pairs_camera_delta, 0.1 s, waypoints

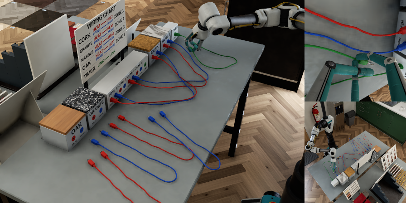R 207 -260 1773, -14 43 89, -28 -88 38, 22, tips 0 37 173, 7 4 200, -7 4 200. Base. Camera 936, 0 -78 -62

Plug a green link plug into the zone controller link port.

position x=-23 y=-6 z=-38 rotation rx=-0.1 ry=-6.1 rz=-4.9 grip=+4 thumb thumb_x=+0 thumb_y=+0 thumb_z=-1 index index_x=-17 index_y=-2 index_z=-7 middle middle_x=+16 middle_y=-1 middle_z=-6 | base forward=+0 left=+0 turn_left=+0.0
